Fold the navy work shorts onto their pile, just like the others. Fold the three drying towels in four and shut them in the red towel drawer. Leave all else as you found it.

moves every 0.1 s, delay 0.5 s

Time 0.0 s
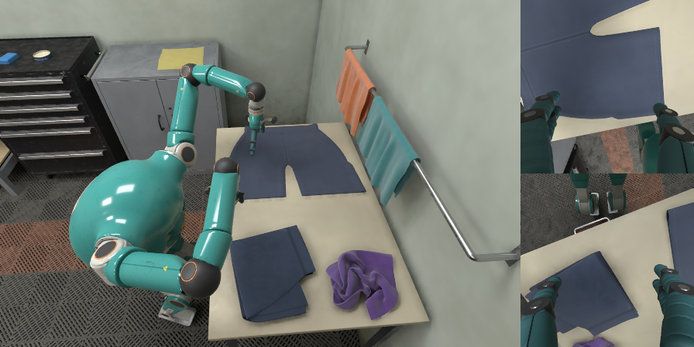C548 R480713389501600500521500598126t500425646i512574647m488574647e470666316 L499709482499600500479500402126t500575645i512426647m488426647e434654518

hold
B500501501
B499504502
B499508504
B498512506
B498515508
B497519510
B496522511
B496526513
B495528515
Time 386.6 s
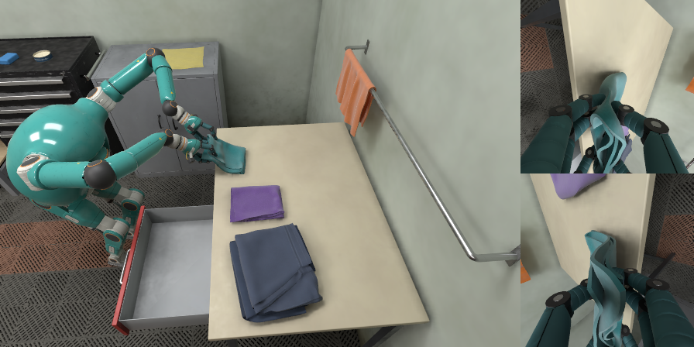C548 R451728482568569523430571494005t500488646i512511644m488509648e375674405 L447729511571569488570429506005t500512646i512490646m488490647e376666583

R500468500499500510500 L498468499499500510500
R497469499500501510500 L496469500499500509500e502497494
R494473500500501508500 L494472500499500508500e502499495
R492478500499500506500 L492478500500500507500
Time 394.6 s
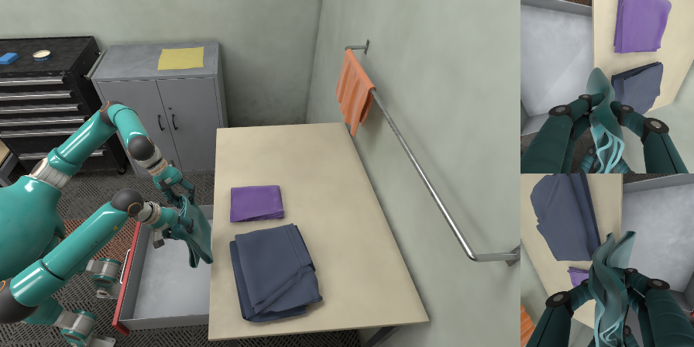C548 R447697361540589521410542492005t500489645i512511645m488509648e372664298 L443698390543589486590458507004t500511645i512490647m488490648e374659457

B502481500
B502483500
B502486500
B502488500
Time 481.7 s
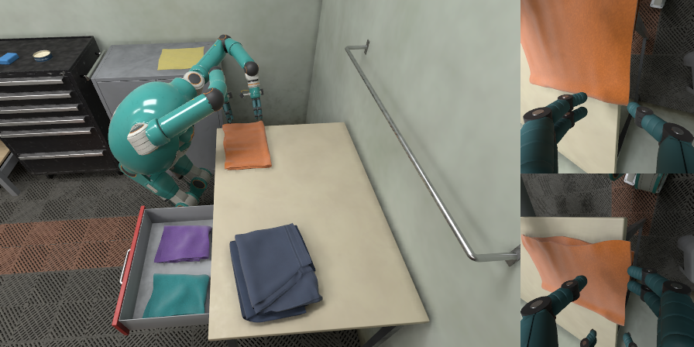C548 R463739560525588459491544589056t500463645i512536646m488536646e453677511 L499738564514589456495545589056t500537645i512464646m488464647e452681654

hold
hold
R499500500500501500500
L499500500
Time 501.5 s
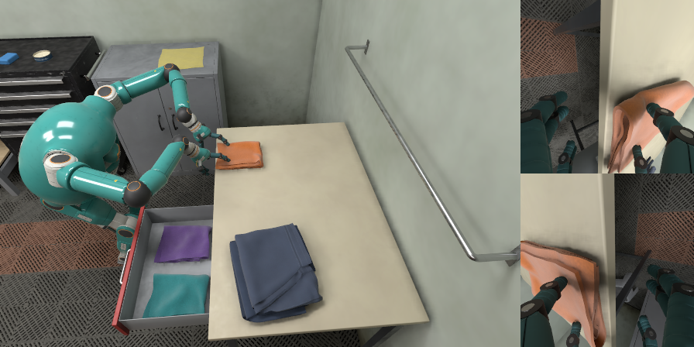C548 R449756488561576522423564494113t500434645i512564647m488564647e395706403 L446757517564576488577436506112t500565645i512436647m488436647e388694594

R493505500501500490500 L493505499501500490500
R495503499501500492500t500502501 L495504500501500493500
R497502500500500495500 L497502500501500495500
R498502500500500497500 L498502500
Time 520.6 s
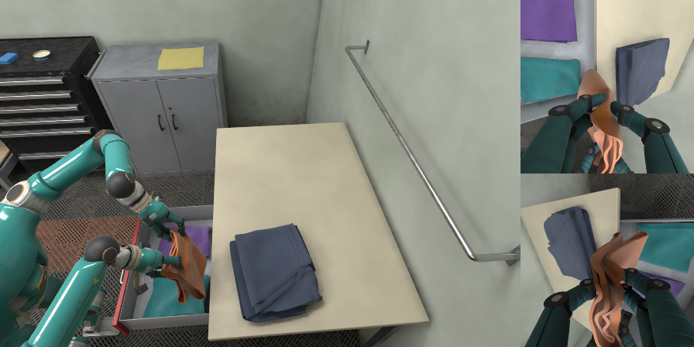C548 R443707338550584521415552493006t500488645i512512645m488508649e382680262 L440708367553584487585448507004t500512645i512491646m488491648e372673437

R504526500500501496500 L504526501500500496500e500510505
R506525500500501496500 L506526501500500496500e502511502
R508526501499500496500 L509526501500500496500
R510525501499501496500 L510525501499500497500
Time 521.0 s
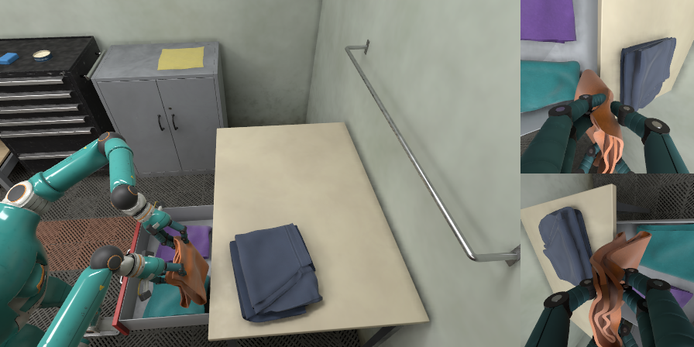C548 R444720338555581521418557493006t500488645i512512645m488508649e382686259 L440721367558580487581442506004t500512645i512491646m488491648e372679441

R509525500500501497500 L509525501499500497500
R504524500500501498500e501511500 L505524501
R498524499e500509498 L498524500500501499500
R490521499e499508495 L490522500
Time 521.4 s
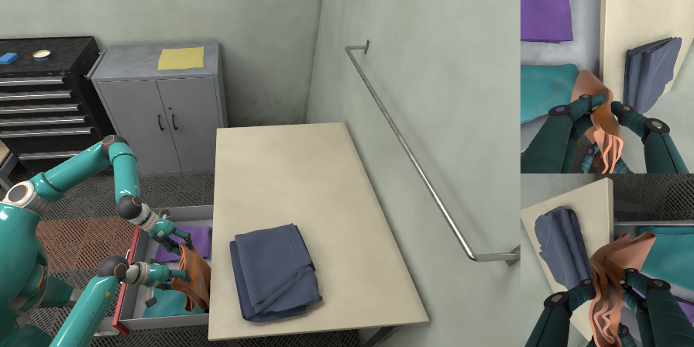C548 R446729338559578520421562493006t500487645i512512644m488508649e383692258 L443731367562577487578438506004t500512645i512491646m488491648e373683442

R483520498 L484519499500500500500
R480519498499501502500 L480518499500500502500
R480516498499501503500 L480516499499500503500
R480516498499500504500 L480518499499500504500
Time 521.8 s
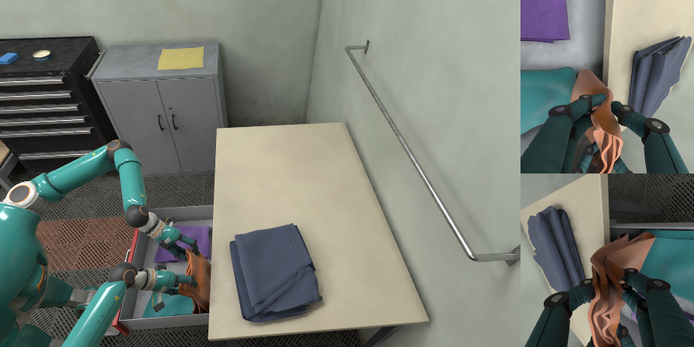C548 R448740338562576519423564494006t500487645i512512644m488508648e384697258 L445741367564576486577436506004t500512645i512491646m488491648e374689442

R480517497499500505500 L480518499500500505500
R481517498499500505500 L481518499500500505500
R481518498499501506500 L481518499499500506500
R481519498499501506500 L482518499499500506500e500503500
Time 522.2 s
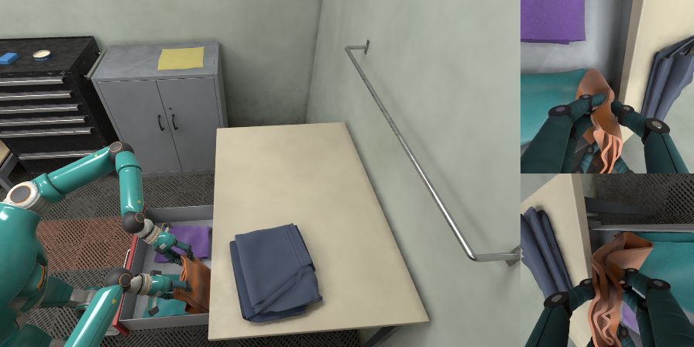C548 R440748338560578518422562494006t500487645i512512644m488508648e383700256 L437749367562577485578438506004t500512645i512491646m488491648e373692444

R481518499499500506500 L482518499499500506500
R482518498500500507500 L482518498499500507500
R481517498500500507500 L481519499500500507500
R481517498499500506500 L481518499500500506500
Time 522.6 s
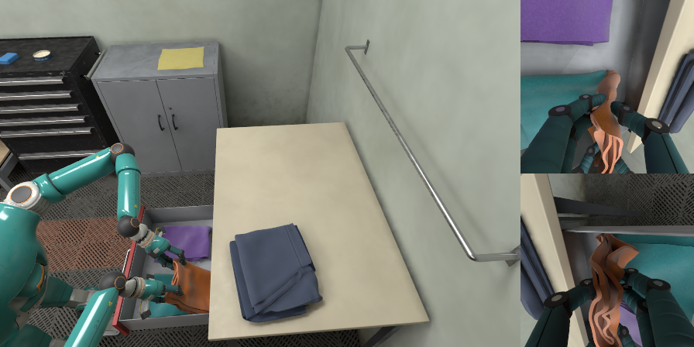C548 R432756337555582517418556493006t500488645i512512645m488508649e383703255 L428757366557581484582444507004t500512645i512491646m488491648e372695445

R482517498499500506500 L482517499499500506500
R483517498500501506500 L483517499499500506500
R485515498500501505500 L485515499500500505500
R487512499499500504500 L488512499500499504500
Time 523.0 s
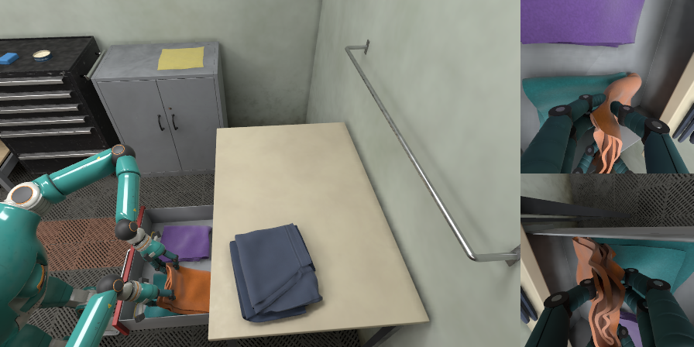C548 R423764336547587516413548493006t500488645i512512645m488508649e382707254 L420765365549586483587452507004t500512645i512491646m488491648e373697445

R491508499 L491508500
R495504499500500501500 L495504500500500501500
hold
hold
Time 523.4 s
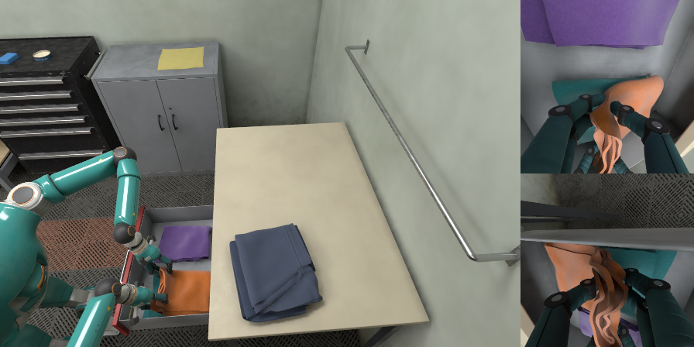C548 R416771336540590516409541493006t500488645i512512645m488508649e382710253 L413772365542589482591459507004t500512645i512491646m488491648e373700445

hold
Rt500519491i500491496m500480490 Lt500481490i500513494m500519490
Rt500504497i500501499m500496495 L499500500t500495496i500500498m500503495
Rt500487500i500513501m500515497 Lt500513500i500485500m500486498
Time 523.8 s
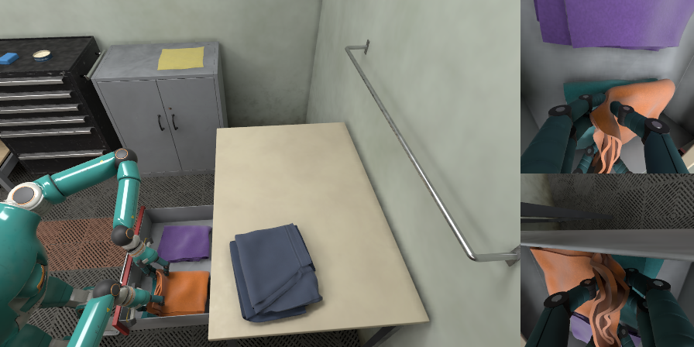C548 R413773336538591515408539492006t500488645i512513645m488508649e382711253 L410774364540590482592461507004t500512645i512490646m488491648e373701445

Rt500481501i500516502m500516498 Lt500519501i500481501m500482499
Rt500480501i500516501m500521499 Lt500521501i500480501m500480499
Rt500489501i500508501m500513500 Lt500511501i500490501m500488500
Rt500497500m500506500 Lt500503500m500496500
hold
R499499500i500499500m500499500 L500499500i500501500
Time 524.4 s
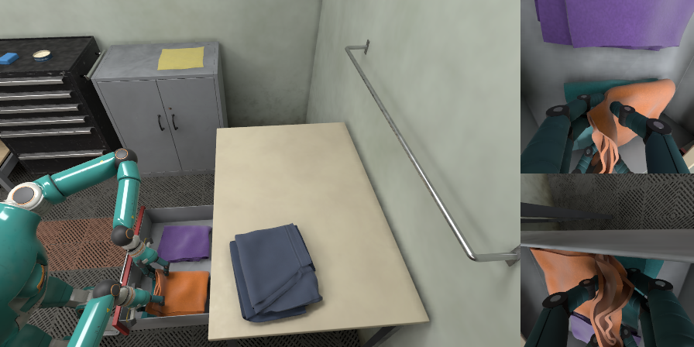C548 R413773335538591515408539492026t500478645i512523646m488519646e382711253 L410774364540590483592461507024t500521645i512479646m488480647e373701445

Rt500501500 L499499500
R499499500 L499499500
R498499500500500501500 L498499500500500501500
R498498500 L498498500
